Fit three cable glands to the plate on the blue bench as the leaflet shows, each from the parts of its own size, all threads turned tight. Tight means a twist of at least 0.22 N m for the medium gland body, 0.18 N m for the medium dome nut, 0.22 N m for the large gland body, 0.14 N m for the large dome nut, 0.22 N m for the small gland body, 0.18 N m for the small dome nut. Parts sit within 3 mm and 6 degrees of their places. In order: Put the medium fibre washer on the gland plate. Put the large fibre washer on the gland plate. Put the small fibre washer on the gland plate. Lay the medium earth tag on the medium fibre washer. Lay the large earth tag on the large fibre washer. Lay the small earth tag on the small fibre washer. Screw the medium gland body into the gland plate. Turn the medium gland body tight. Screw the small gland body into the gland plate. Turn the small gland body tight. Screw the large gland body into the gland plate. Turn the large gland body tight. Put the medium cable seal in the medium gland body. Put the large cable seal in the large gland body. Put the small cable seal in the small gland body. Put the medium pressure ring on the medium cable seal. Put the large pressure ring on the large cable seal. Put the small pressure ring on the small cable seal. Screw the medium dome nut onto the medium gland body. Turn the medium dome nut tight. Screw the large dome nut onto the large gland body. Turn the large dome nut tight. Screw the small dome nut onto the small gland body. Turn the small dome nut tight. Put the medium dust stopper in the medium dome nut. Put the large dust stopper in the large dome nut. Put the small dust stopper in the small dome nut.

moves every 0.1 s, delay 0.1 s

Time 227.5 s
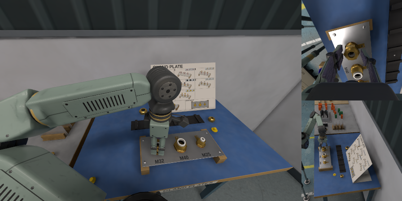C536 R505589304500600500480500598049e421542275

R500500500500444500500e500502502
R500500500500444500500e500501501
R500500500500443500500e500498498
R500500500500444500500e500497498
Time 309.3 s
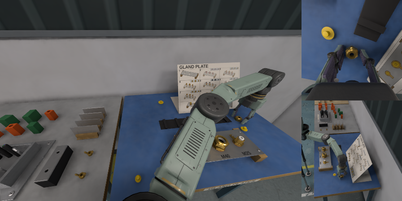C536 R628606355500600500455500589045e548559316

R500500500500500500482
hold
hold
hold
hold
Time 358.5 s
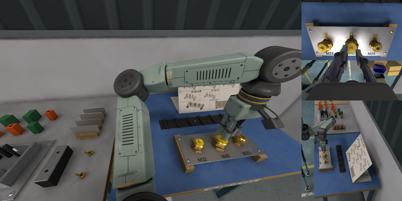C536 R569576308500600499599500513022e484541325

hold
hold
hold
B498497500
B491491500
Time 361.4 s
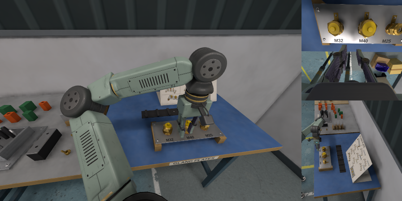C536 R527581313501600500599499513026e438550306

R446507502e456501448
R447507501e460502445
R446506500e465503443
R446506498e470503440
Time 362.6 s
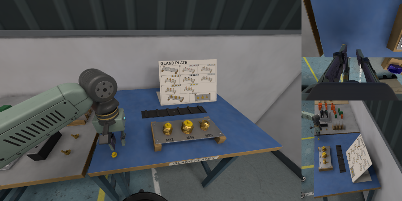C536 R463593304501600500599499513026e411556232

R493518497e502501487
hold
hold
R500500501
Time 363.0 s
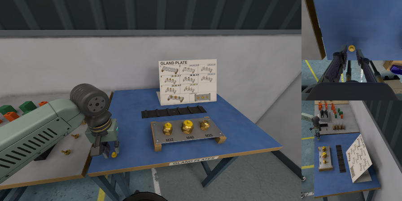C536 R460599303500600500599500513026e412557229

R500501501
R500507500
R500512500
R500514500
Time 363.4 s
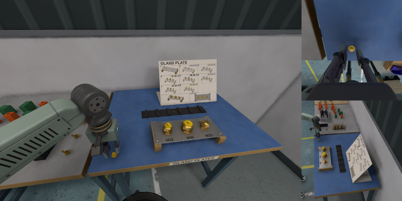C536 R460601303500600500599500513026e411558229

R500511500
R500506500
R500502500
hold
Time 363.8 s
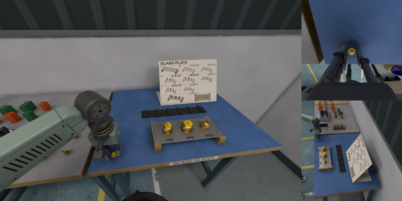C536 R460605303500600500599500513026e411559229

hold
R500500500500500500483
hold
hold
hold
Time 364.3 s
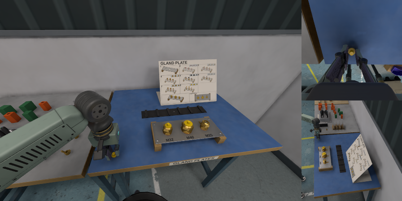C536 R460605303500600500599500513010e411559229

hold
hold
R500495500
R500487500
R502475501
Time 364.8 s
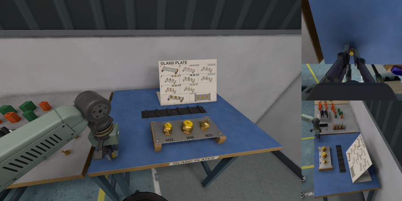C536 R460603303500600500599500513010e411558229

R504463501e505480504
R513456504e508471511
R525456507e510466520
R538465510e507472536
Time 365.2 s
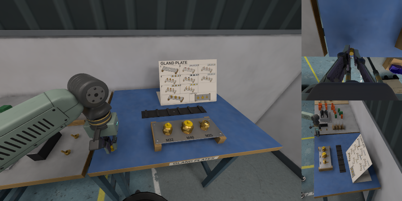C536 R464588304500600500599500513009e414548234

R547477513e502487555
R553488515e505490562
R555493516e511489563
R555494514e517485558
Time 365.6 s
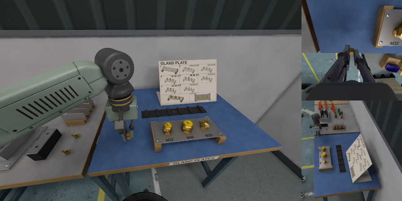C536 R484579310499600500599501513009e417541258

R555495514e522487558
R556495516e526495565
R554496516e530500565
R555495515e535501562
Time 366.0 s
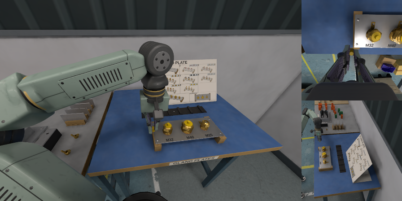C536 R506576316499600500599501513009e429537284

R555495515501500499500e540502557
R556495515e545500551
R555495515e548501546
R556495515e551501541
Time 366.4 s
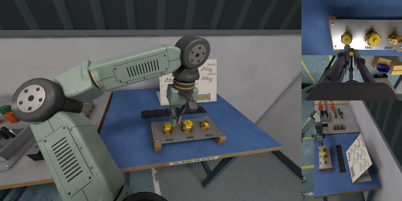C536 R529574322499600500599501513009e447537306

R555496516e551499533
R554499516e552505532
R554505515e551507527
R546514513e542508520
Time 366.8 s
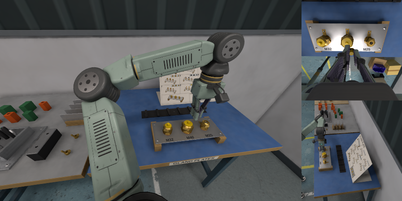C536 R552573328499600500599501513009e470539320

R531523510e525508512
R516522506
R506514503
hold
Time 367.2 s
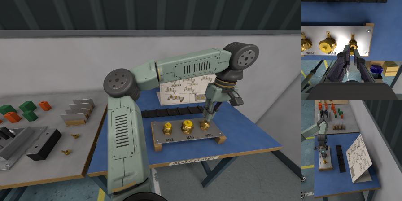C536 R564581331499600500599501513009e477541323

hold
hold
hold
hold
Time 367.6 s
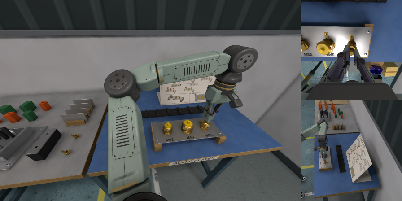C536 R564581331500600500599500513009e477541323

R499500501
hold
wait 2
R501502499
R501505499
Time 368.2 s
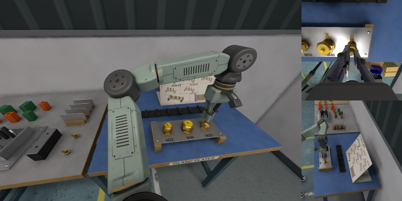C536 R564581332500600500599500513009e476541323

R501505499
R500503500
R500504500
R500506500
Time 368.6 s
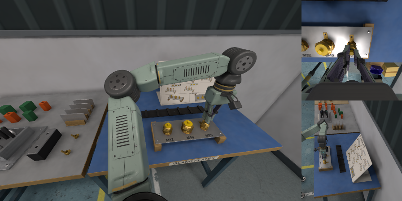C536 R564583331500600500599500513009e476542324

R500505500
hold
hold
hold
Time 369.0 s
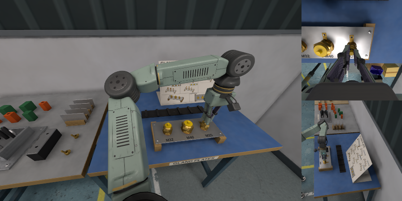C536 R564584331500600500599500513009e476543324

R500500500500500500530
hold
hold
hold
hold
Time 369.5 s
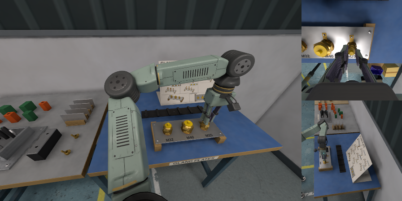C536 R564584331500600500599500513027e476543324

hold
hold
hold
R500492500
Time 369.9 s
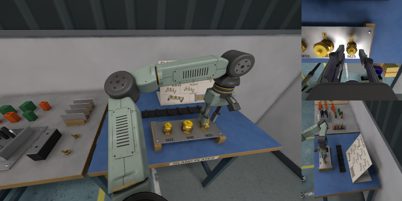C536 R564584331500600500599500513040e476543324

R501478501
R504466501
R510460501
R518459502
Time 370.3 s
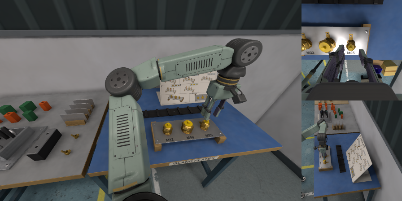C536 R566572332500600500599500513040e480538322

R525461503
R526467503
R523472503500500500500
R516481502
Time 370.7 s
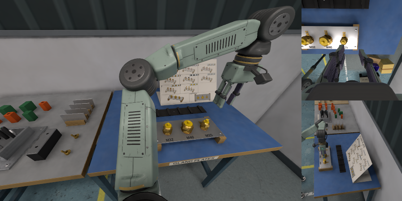C536 R577557333500600500599500513040e494532320

R507492502
R502498501
hold
hold
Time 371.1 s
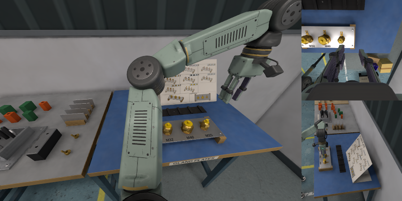C536 R578555333500600500599500513040e496531319

hold
hold
hold
hold
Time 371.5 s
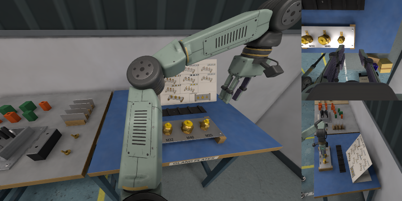C536 R578555333500600500599500513040e496531319

hold
hold
hold
hold
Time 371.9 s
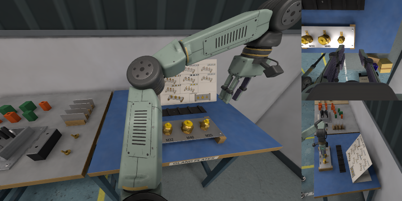C536 R578555333500600500599500513040e496531319

done
